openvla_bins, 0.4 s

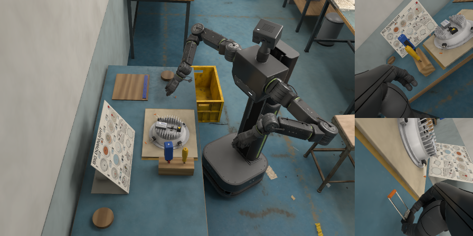R -61 -161 1999, -49 46 74, -34 68 -65, 10, tips 13 22 104, 13 52 106, 5 38 53, -9 35 47, -18 35 42. L 319 136 1502, -4 68 74, 99 -5 10, 53, tips 13 -7 104, 20 -72 105, 5 -72 105, -9 -34 55, -18 -32 50. Base. Camera 1410, 5 -68 -74

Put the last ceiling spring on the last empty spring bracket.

166 178 83 131 88 86 0 128 128 128 128 128 128 128 128 128 128 128 128 128 128 128 128 128 128 128 128 128 167 128 128 128 128 128 128 128 128 128 128 128 128 128 128 128 128 128 128
